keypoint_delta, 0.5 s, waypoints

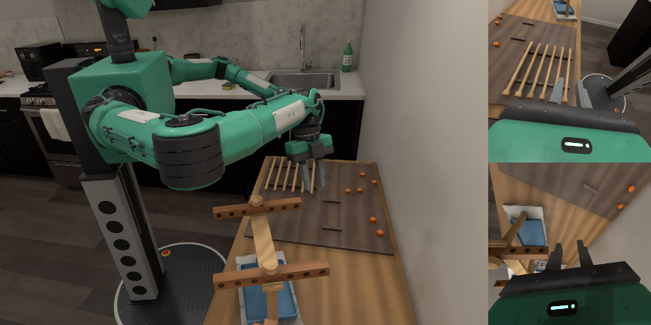R 149 449 632, 12 95 -30, 94 -1 34, 30. L 92 549 1143, -22 52 -82, -97 0 26, 24. Base. Camera 1504, -4 51 86, 100 8 0

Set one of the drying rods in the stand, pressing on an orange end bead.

R579592555572476462553474494 L499568500502501501502501501 B500500500
